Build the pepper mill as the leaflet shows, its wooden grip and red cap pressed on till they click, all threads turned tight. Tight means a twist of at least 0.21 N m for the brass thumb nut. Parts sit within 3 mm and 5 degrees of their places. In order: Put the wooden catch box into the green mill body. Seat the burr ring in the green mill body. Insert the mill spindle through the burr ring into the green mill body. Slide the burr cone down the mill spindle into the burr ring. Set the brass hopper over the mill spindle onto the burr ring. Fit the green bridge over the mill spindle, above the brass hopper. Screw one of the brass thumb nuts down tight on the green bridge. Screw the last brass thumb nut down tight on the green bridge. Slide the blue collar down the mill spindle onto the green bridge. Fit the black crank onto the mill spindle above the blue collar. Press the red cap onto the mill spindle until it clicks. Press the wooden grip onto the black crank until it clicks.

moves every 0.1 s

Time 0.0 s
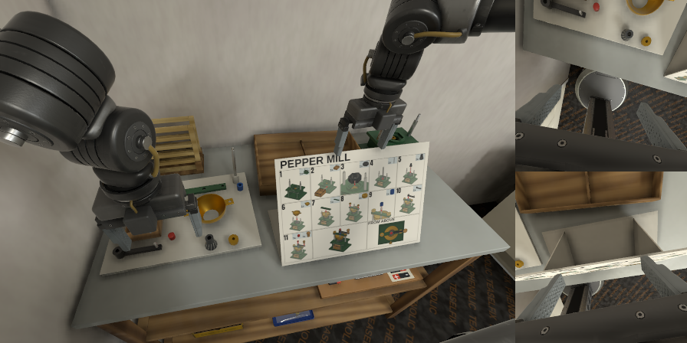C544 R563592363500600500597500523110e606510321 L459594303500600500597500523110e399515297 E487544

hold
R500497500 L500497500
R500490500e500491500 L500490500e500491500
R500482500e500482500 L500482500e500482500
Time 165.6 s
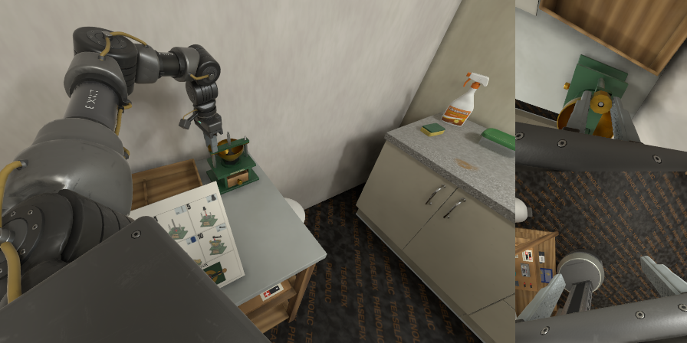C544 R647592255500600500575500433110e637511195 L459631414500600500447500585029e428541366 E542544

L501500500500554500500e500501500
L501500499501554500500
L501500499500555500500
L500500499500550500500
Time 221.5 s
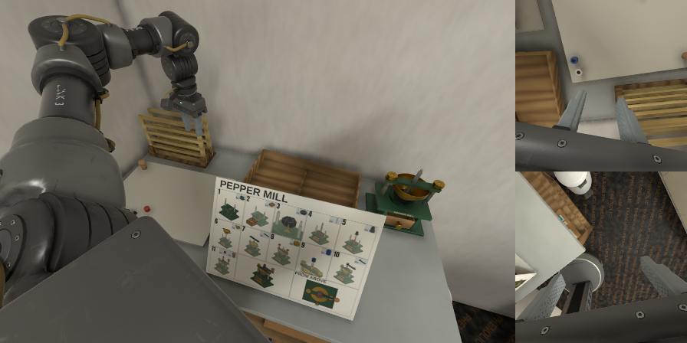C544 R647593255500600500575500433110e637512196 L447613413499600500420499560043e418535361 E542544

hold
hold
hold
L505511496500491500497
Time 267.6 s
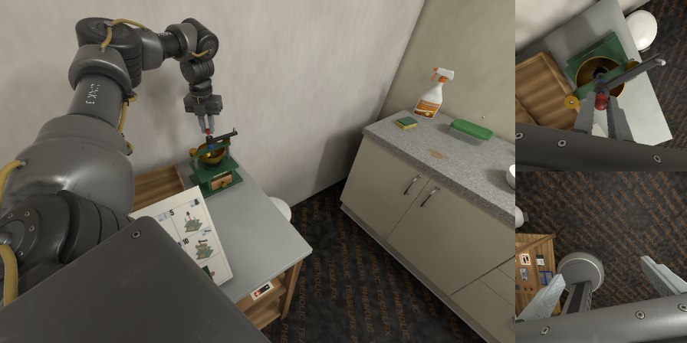C544 R647593255500600500575500433110e638512195 L457617420500600500599500484018e432537366 E542544

hold
L501500500
hold
hold
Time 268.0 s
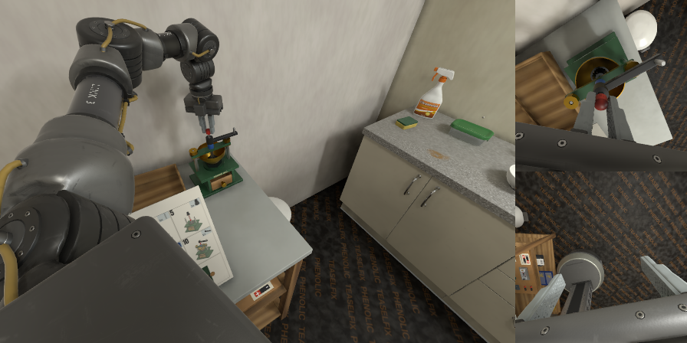C544 R647593255500600500575500433110e638512195 L457618420500600500599500484018e432537366 E542544

hold
hold
L499501499
hold
L500503499
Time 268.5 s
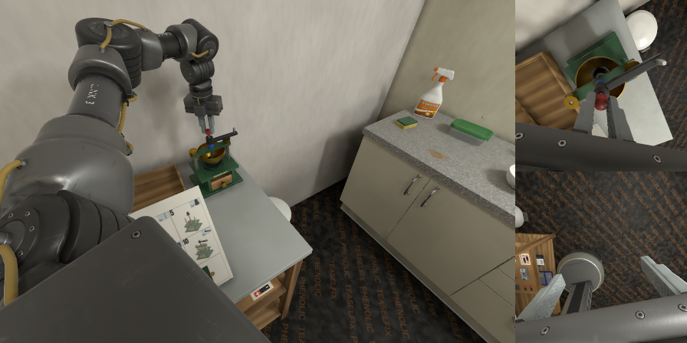C544 R647593255500600500575500433110e638512195 L457618420500600500599500484018e431538366 E542544

L500505499
L500506499
L500506500
L500504500
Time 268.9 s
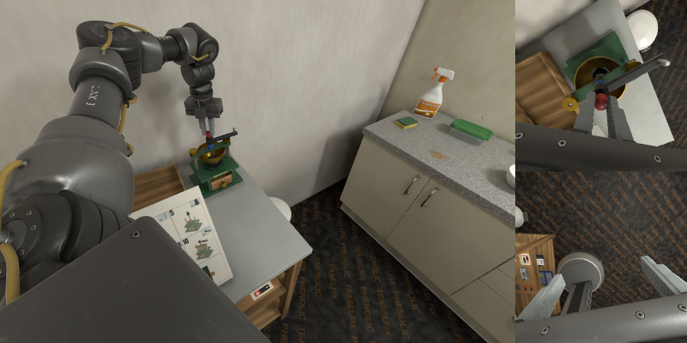C544 R647593255500600500575500433110e638512195 L457620420500600500599500484018e431539366 E542544

hold
hold
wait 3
L500499499
hold
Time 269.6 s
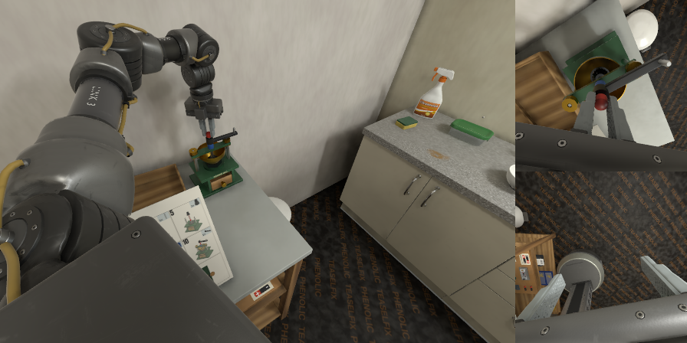C544 R647593255500600500575500433110e638512195 L457621420500600500599500484018e431539366 E542544

hold
hold
L500501499
L500502499500500500518
hold
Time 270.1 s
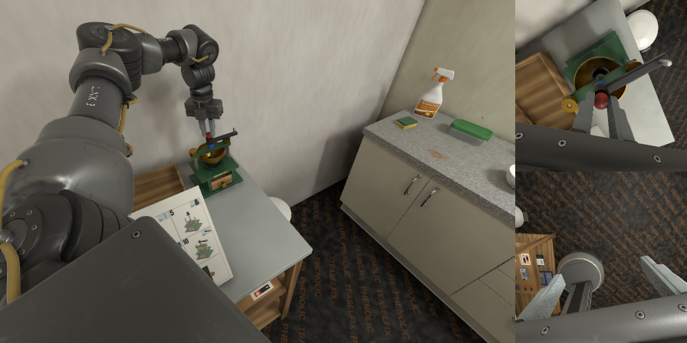C544 R647593255500600500575500433110e638512195 L457621419500600500599500484027e431539366 E542544

hold
hold
L500498500
L500492500
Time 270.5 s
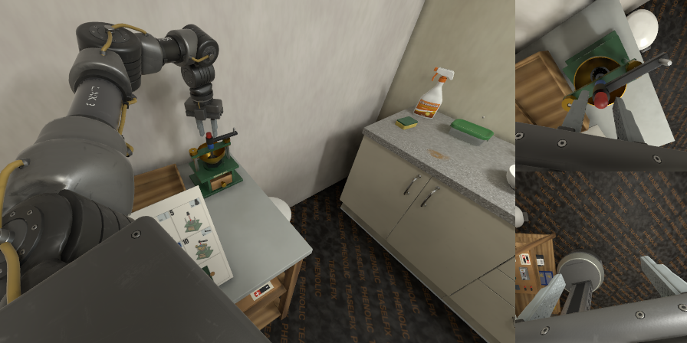C544 R647593255500600500575500433110e638512195 L457620419500600500599500484036e431539366 E542544

L500486500
L500489500
L500495499
hold
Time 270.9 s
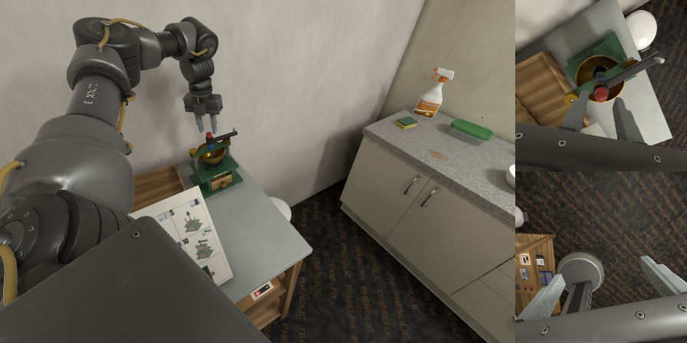C544 R647593255500600500575500433110e638512195 L457617419500600500599500484036e431537366 E542544

L500500500500500500464
hold
hold
hold
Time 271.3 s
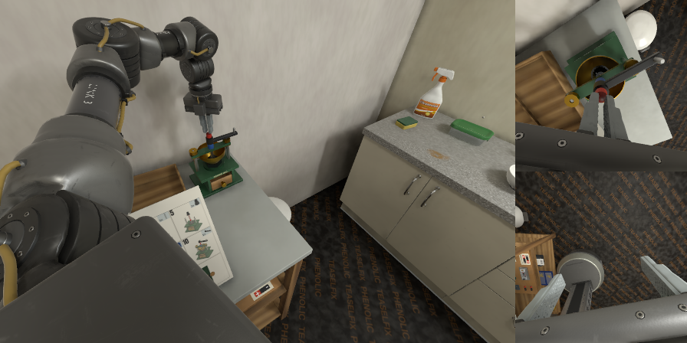C544 R647593255500600500575500433110e638512195 L457617419500600500599500484002e431537366 E542544

hold
hold
L500501500
L500503500
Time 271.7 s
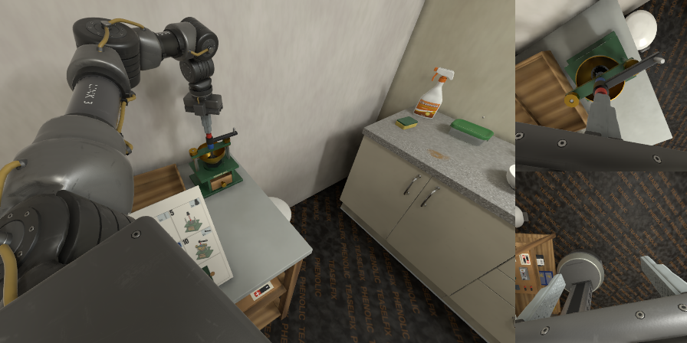C544 R647593255500600500575500433110e638512195 L457617419500600500599500484000e431537366 E542544

L500505500
L500506500
L500507500
L499510500
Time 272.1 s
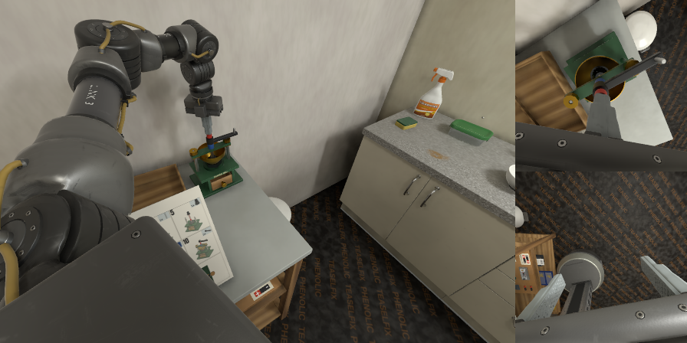C544 R647593255500600500575500433110e638512196 L457618420500600501599500484000e431538367 E542544

L499513500
L499514501
L499516501
L499517501
